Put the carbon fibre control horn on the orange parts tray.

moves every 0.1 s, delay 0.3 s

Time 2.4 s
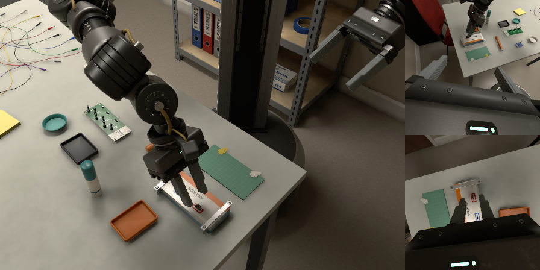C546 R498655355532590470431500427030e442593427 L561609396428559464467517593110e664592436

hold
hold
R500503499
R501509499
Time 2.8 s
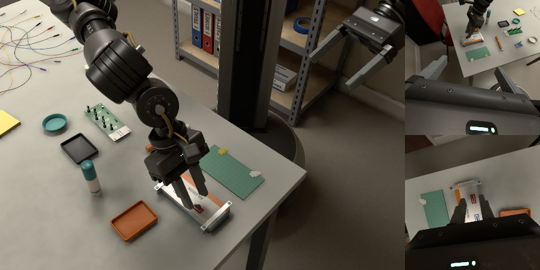C546 R498655355532590470431500427030e442593427 L561609396428559464467517593110e664592436

R502512498
R503511498
R503506498
hold
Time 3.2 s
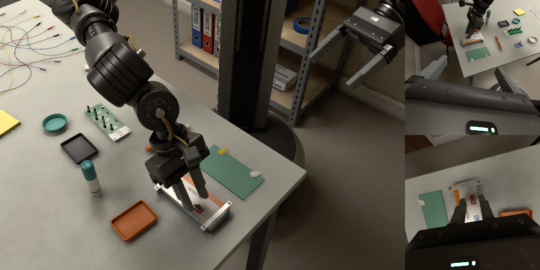C546 R498658355532590470431500427030e443594427 L561609396428559464467517593110e664592436

hold
R500500500500500500470
hold
hold
hold
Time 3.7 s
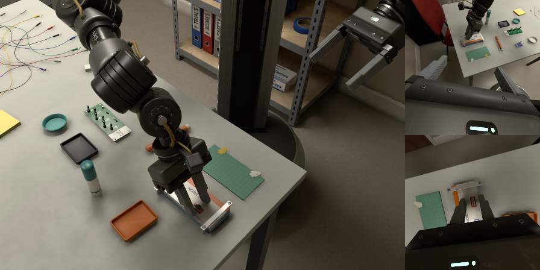C546 R499660354532590470431500427030e444595427 L561609396428559464467517593110e664592436

hold
hold
hold
R500498500
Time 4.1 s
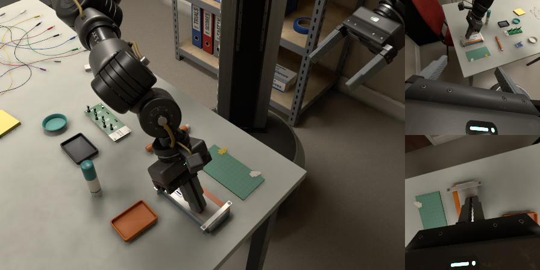C546 R499660354532590470431500427001e445595427 L561609396428559464467517593110e664592436

R500495500
R500490500
R500485500
R500482500
R500482500
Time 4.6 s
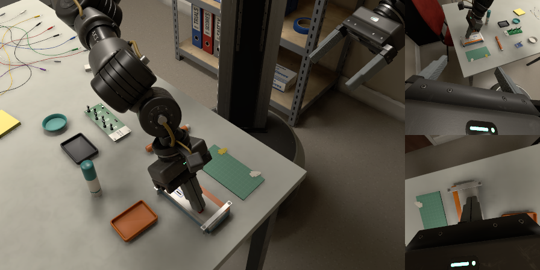C546 R499659354532590470431500427000e444594426 L561609396428559464467517593110e664592436

R500487500
hold
hold
R498500500
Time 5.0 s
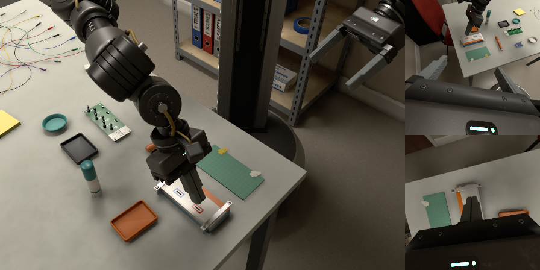C546 R499652354532590469431500427000e443590425 L561609396428559464467517593110e664592436

R493499499499501501500
R485498498498501503500
R472497496497502507500
R461497494495503511500
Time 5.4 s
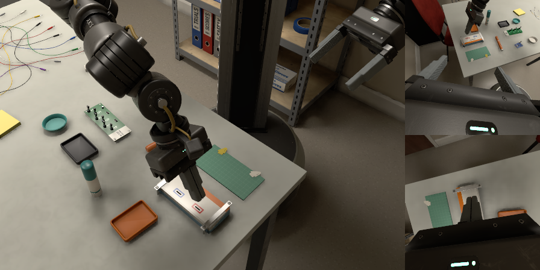C546 R498651354532590470431500427000e442590426 L561609396428559464467517593110e664592436

R454499493494503514500
R453502493493503516500
R453510493493504516500
R458519494494504514500
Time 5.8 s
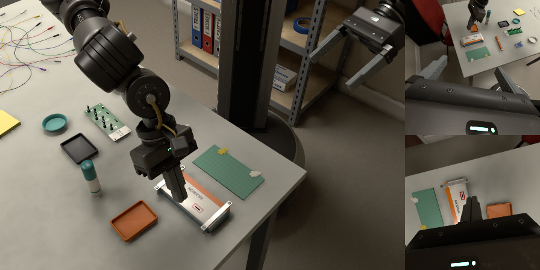C546 R486650352520591464430487430000e436588427 L561609396428559464467517593110e664592436

R472524496496502509500
R486524498498501504500
R495520499
R499513500
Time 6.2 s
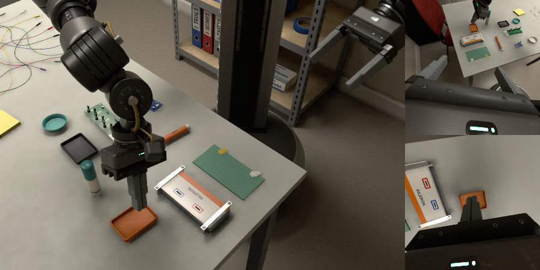C546 R467655349499589455431467436000e431589431 L561609396428559464467517593110e664592436

R501506500
hold
hold
hold
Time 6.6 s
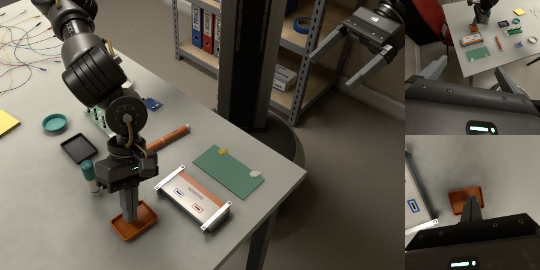C546 R465663349497589454431465436000e432592432 L561609396428559464467517593110e664592436

R500500500500500500523
hold
hold
hold
hold
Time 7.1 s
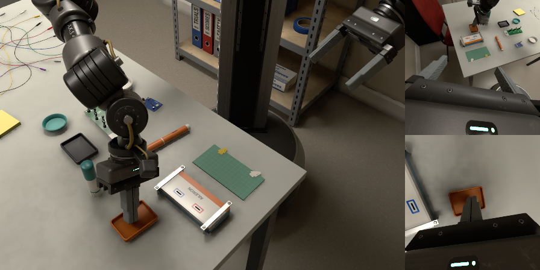C546 R465663349497589454431465436008e432592432 L561609396428559464467517593110e664592436

hold
R500496502
R500490504
R500479508
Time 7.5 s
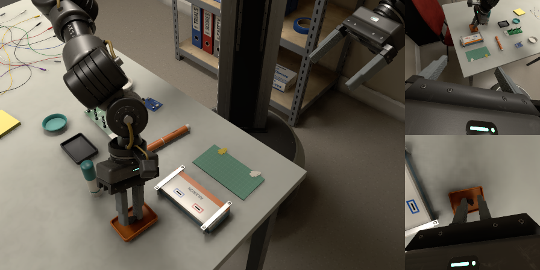C546 R465663349497589454431465436023e432592432 L561609396428559464467517593110e664592436

R501465514e490491502
R501456518e488485501
R501452519e486472497
R501460517e488465494
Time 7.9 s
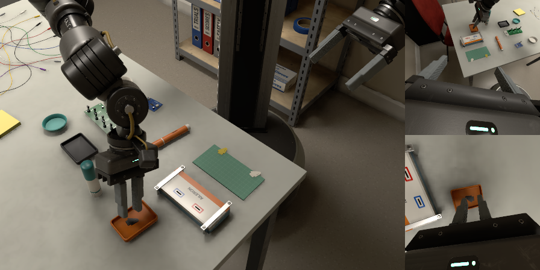C546 R466655352497589454431465436023e429589432 L561609396428559464468517593110e664592437

R501471513e491469495
R500484509e495480497
hold
R500499501501500500500
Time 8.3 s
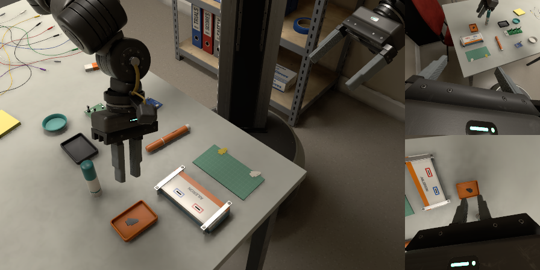C546 R466638359497588453431464437023e423578431 L561609396428559464467517593110e664592436

R500500500
hold
hold
hold
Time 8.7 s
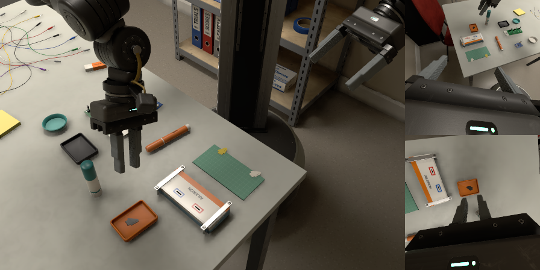C546 R466637360497589454431465436023e423576431 L561609396428559464467517593110e664592436

hold
hold
hold
hold
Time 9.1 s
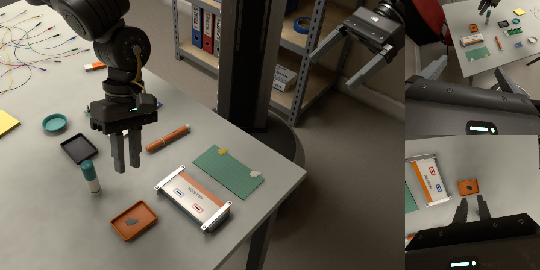C546 R466637360497589454431465436023e423576431 L561609396428559464467517593110e664592436

hold
hold
hold
hold
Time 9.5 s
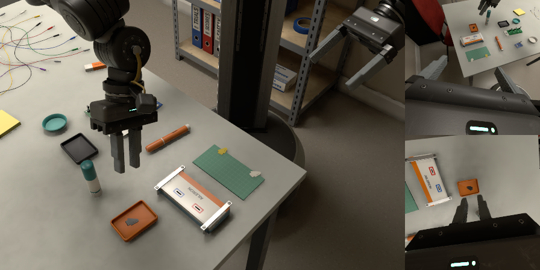C546 R466637360497589454431465436023e423576431 L561609396428559464467517593110e664592436

done
